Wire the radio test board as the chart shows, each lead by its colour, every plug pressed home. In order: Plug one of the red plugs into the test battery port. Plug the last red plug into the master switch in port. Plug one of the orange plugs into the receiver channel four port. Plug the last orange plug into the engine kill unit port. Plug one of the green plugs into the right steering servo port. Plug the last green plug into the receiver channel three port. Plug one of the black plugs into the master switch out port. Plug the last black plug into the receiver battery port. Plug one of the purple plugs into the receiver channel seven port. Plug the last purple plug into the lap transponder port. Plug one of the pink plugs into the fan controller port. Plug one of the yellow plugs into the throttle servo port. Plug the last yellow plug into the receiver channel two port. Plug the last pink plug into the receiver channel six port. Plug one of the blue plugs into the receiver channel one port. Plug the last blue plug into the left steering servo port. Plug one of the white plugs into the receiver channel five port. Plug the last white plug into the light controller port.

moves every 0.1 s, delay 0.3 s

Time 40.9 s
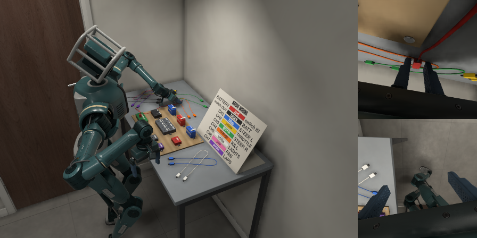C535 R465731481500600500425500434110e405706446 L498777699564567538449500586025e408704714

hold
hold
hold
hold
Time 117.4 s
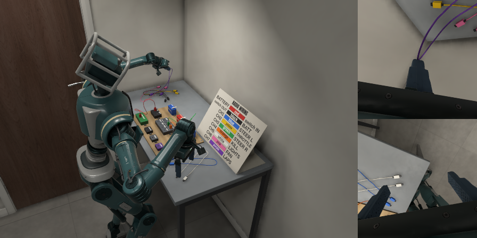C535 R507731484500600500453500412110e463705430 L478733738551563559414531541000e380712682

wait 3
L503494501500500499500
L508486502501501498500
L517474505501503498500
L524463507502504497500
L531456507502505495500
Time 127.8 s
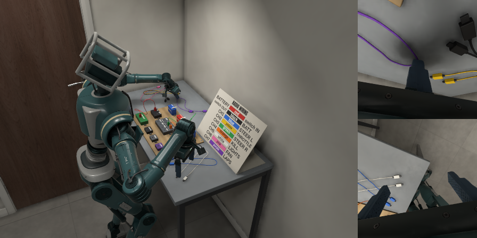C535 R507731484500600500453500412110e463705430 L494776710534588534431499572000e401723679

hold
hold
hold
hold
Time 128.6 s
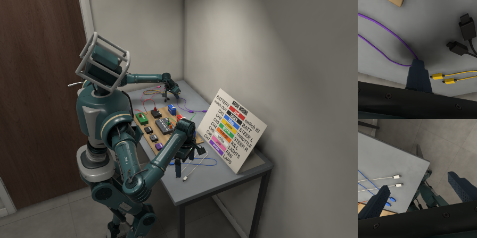C535 R507731484500600500453500412110e463705430 L494776710534588534431499572000e401723679

hold
hold
hold
hold
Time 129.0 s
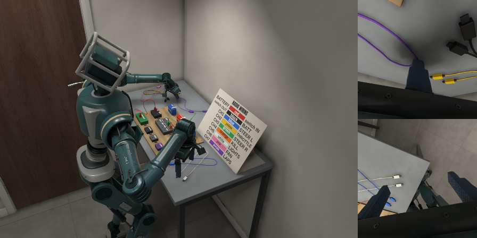C535 R507731484500600500453500412110e463705430 L494776710534588534431499572000e401723679

hold
hold
hold
hold
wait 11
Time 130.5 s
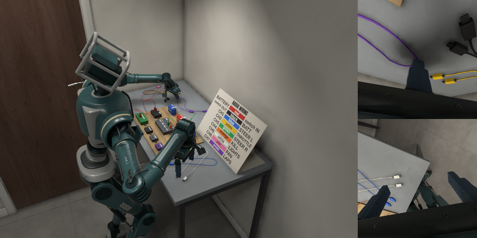C535 R507731484500600500453500412110e463705430 L494776710534588534431499572000e401723679

hold
hold
hold
hold
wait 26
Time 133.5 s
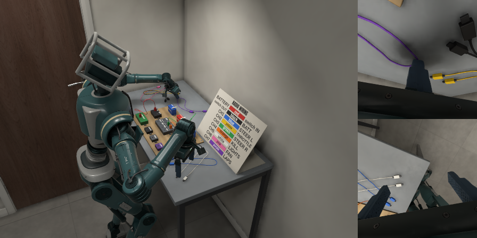C535 R507731484500600500453500412110e463705430 L494776710534588534431499572000e401723679

hold
hold
hold
hold
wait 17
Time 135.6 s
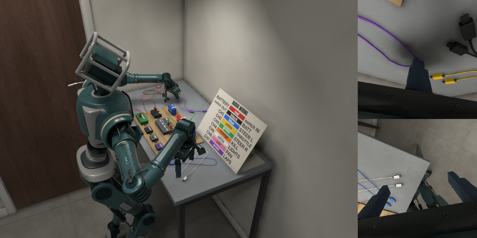C535 R507731484500600500453500412110e463705430 L494776710534588534431499572000e401723679

hold
hold
hold
hold
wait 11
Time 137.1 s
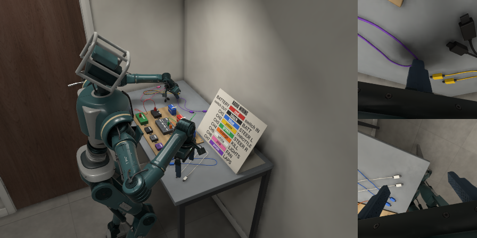C535 R507731484500600500453500412110e463705430 L494776710534588534431499572000e401723679

hold
hold
hold
hold
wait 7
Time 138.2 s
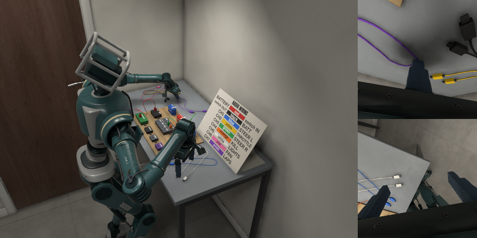C535 R507731484500600500453500412110e463705430 L494776710534588534431499572000e401723679

hold
hold
hold
hold
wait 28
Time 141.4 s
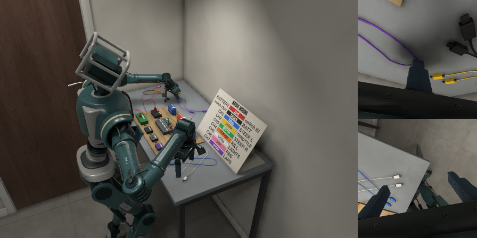C535 R507731484500600500453500412110e463705430 L494776710534588534431499572000e401723679

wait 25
L500500500500500500525
hold
hold
hold
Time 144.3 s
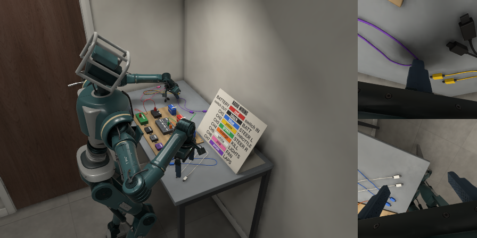C535 R507731484500600500453500412110e463705430 L494776710534588534431499572000e401723679

hold
hold
L499499499
L496494496e496502501
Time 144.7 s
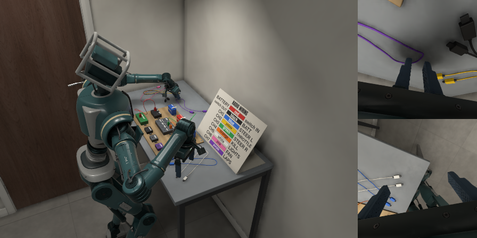C535 R507731484500600500453500412110e463705430 L494776710534588534431499572025e401723679

L492487492
L486473488
L485464486499497500500
L489468491494487498500
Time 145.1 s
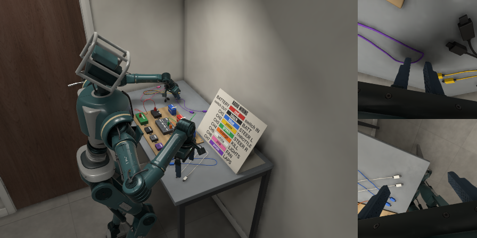C535 R507731484500600500453500412110e463705430 L492773708534588534431499572025e399724679

L497478498489476496500
L500487502486469495500
L499492501485467495500
L496494501486467496500
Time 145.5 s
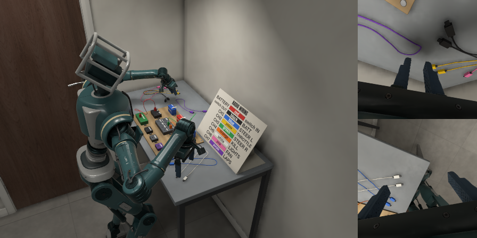C535 R507731484500600500453500412110e463705430 L487761705532589533422504563025e396719681

L495496501487467496500
L494498501488467496500
L494499500488468496500
L493500499488468497500
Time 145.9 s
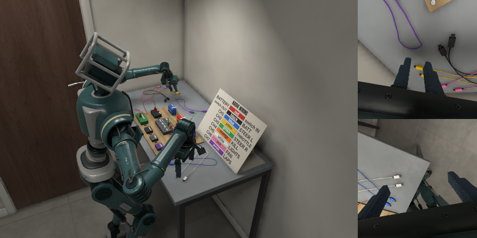C535 R507731484500600500453500412110e463705430 L486758705522594527403520510025e401720680

L493500499488467497500
L493500500489467498500
L493500500489467499500
L493500500490467499500
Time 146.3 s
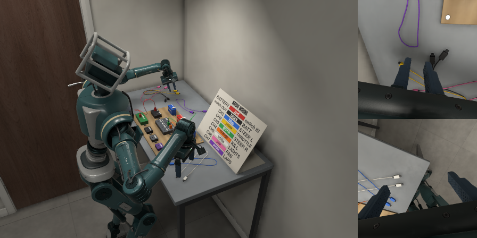C535 R507731484500600500453500412110e463705430 L484757705517596520409523466025e403720680

L493499500490466499500
L493500499490466500500
L493500499490467501500
L494500500491467501500
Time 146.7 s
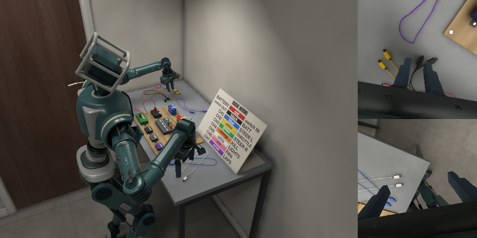C535 R507731484500600500453500412110e463705430 L481757705512599511437516424025e404721679

L494500500491466502500
L493500499491466503500
L493500500491467503500
L493500500491467504500e504504497
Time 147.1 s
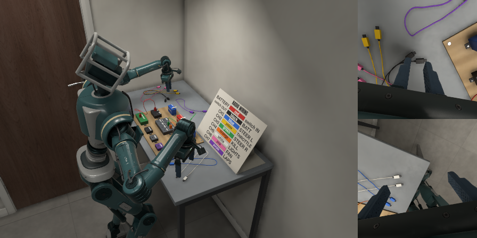C535 R507731484500600500453500412110e463705430 L478757705508600502482503402025e406721679

L493501499491467505500e502499499
L493501499492467505500e499497501
L493501500492467506500e499496501
L494504499491467507500e500495501
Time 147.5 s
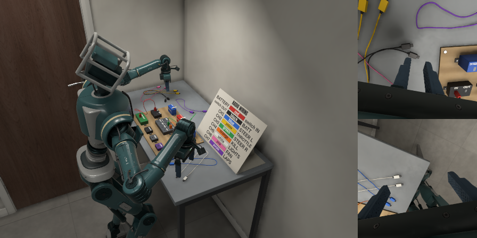C535 R507731484500600500453500412110e463705430 L475757704504599489537488408025e407722678

L496505499492467508500
L496506500492467508500
L498506499491467509500
L498507499491468510500
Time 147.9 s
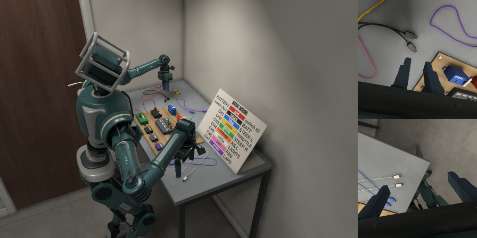C535 R507731484500600500453500412110e463705430 L472759704502598478577484438025e407720679

L499507499492470510500
L499508499493474509500
L499508499495479508500
L500506499497487506500
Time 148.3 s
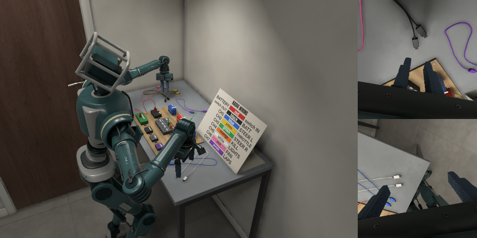C535 R507731484500600500453500412110e463705430 L471761704502594466598491482025e410721677

L500504499498493503500
hold
hold
hold
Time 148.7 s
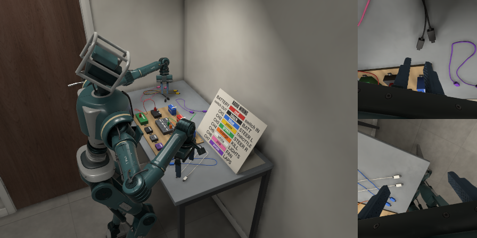C535 R507731484500600500453500412110e463705430 L471764703502592461600499505025e412721677

L501508502500501500500
L501516504500503500500
L501523505500503501500
L501526504500503501500
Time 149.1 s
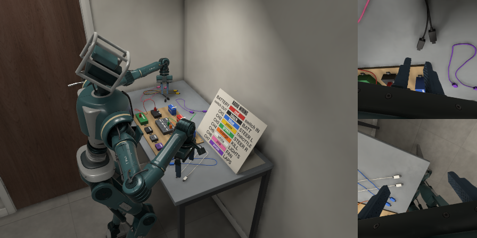C535 R507731484500600500453500412110e463705430 L471764703503592461600499505025e413721676

L501523503500502500500
L501517501
L500510501
L500505500
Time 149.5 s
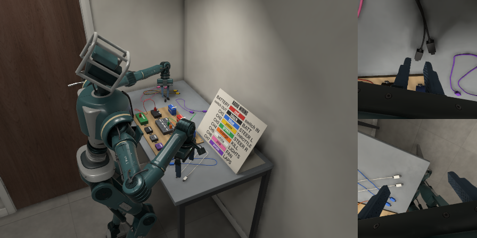C535 R507731484500600500453500412110e463705430 L472775705500592460600500501025e418722674

L500504501
hold
L500504501500500501475
hold
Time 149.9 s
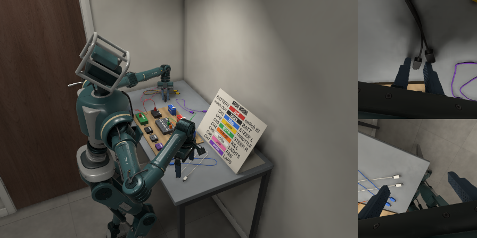C535 R507731484500600500453500412110e463705430 L472777705501592461600500500025e419722674

hold
hold
hold
L497503501
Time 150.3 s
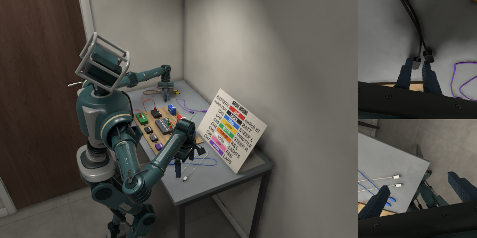C535 R507731484500600500453500412110e463705430 L473777705501592460600499500014e420722673

hold
hold
hold
hold
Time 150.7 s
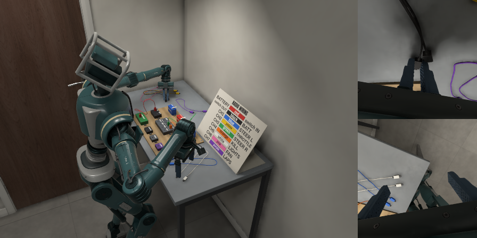C535 R507731484500600500453500412110e463705430 L472777705501592460600499500013e420722673

L497497501
L497489501501499501500
L498476499502496501500
L496470496502491501500
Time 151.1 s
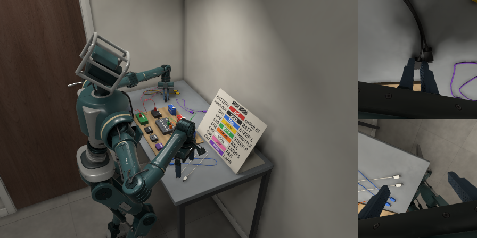C535 R507731484500600500453500412110e463705430 L472777705500592460600500500013e419722674

L491478492503484501500
L485492488504479502500
L482501485504475502500
L481506483504471502500
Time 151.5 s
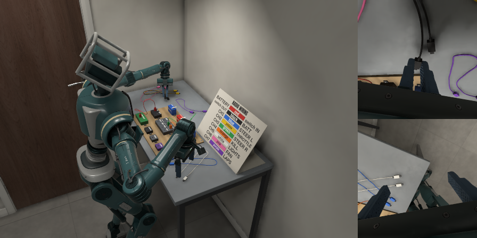C535 R507731484500600500453500412110e463705430 L471768704502593464599501510013e409723677

L485515486504470501500
L490523491503471500500e466509498
L496523496502481500500
L499518498501490500500
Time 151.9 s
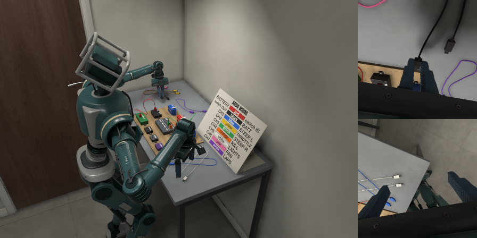C535 R507731484500600500453500412110e463705430 L463770697513596475585502552013e388727679

L500510500
L499506500500499500512
hold
hold
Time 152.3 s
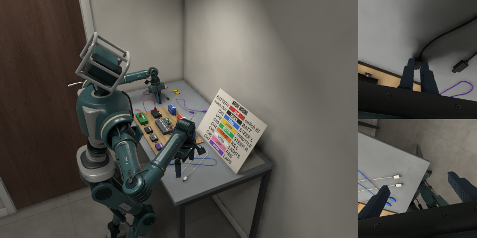C535 R507731484500600500453500412110e463705430 L462777696518596480574500567013e383730678

hold
hold
L500494501499501499500
L500488502496500497500
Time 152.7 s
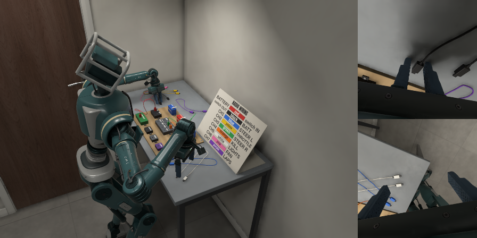C535 R507731484500600500453500412110e463705430 L461778696518596480574501567025e383730678

L498483503488500490500
L496482503481500484500
L495482505478500481500
L495482506479500481500
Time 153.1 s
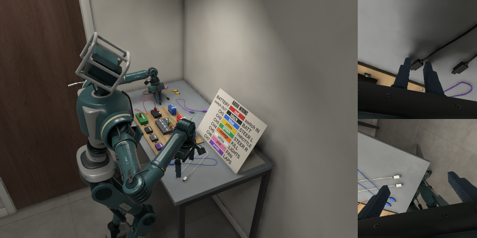C535 R507731484500600500453500412110e463705430 L461774697524593472574501567025e381729678

L496486505483500485500
L497492503489500490500
L499497501494500496500
L500499501498500499500
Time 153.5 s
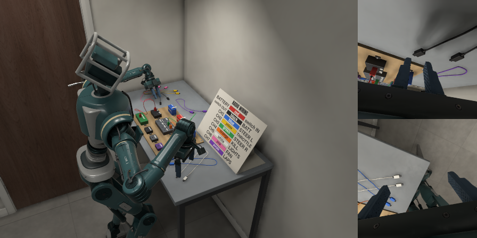C535 R507731484500600500453500412110e463705430 L459767699545574450575500567025e378730677

hold
hold
L502501498501505501500
L504503496502512501500
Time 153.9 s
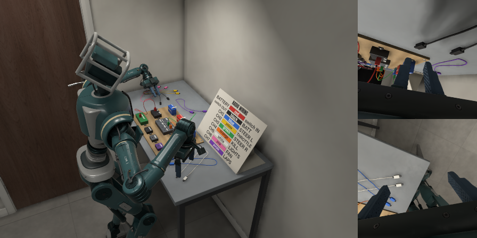C535 R507731484500600500453500412110e463705430 L459766699549567444575501566025e378731677

L507508495503521501500
L508512494504528501500
L507514494505531502500
L505515495505530502500
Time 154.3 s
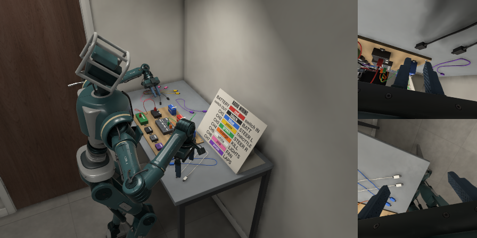C535 R507731484500600500453500412110e463705430 L460767698541569440582500557025e387731678

L503516497503519501500
L502516498501508500500
L500512500
L501507500501500500475
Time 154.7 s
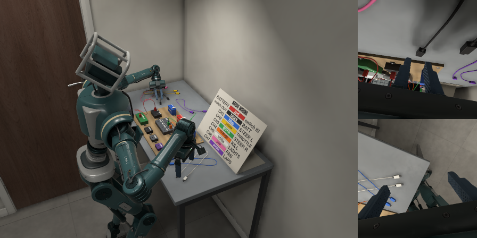C535 R507731484500600500453500412110e463705430 L463773696513573433598500518025e408728676

hold
hold
L500500501500500500500
hold
